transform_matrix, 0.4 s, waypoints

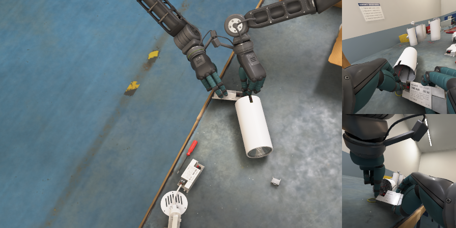R 471 211 33, 35 70 -63, 66 29 69, 34, tips 15 22 124, 23 71 125, 6 71 125, -10 43 56. L 450 288 31, 39 6 -92, -44 -87 -24, 0, tips 14 -43 125, 17 -52 126, 7 -44 69, -10 -41 60. Base. Camera 1242 498 1352, -42 -27 -87, -42 90 -8
right matrix: -0.667 0.657 0.351 0.471 0.655 0.293 0.697 0.211 0.355 0.695 -0.626 0.033; gripper: 0.034; thumb: 0.015 0.022 0.124; index: 0.023 0.071 0.125; middle: 0.006 0.071 0.125; ring: -0.010 0.043 0.056
left matrix: 0.809 -0.439 0.391 0.450 -0.497 -0.866 0.056 0.288 0.314 -0.240 -0.919 0.031; gripper: 0.000; thumb: 0.014 -0.043 0.125; index: 0.017 -0.052 0.126; middle: 0.007 -0.044 0.069; ring: -0.010 -0.041 0.060
base: 0.000 0.000 0.000

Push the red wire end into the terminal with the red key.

right matrix: -0.665 0.658 0.352 0.471 0.658 0.294 0.693 0.211 0.353 0.693 -0.629 0.032; gripper: 0.019; thumb: 0.018 0.051 0.115; index: 0.022 0.056 0.121; middle: 0.006 0.058 0.120
left matrix: 0.881 -0.303 0.364 0.449 -0.342 -0.938 0.049 0.287 0.327 -0.168 -0.930 0.031; thumb: 0.015 -0.049 0.123; index: 0.018 -0.044 0.123
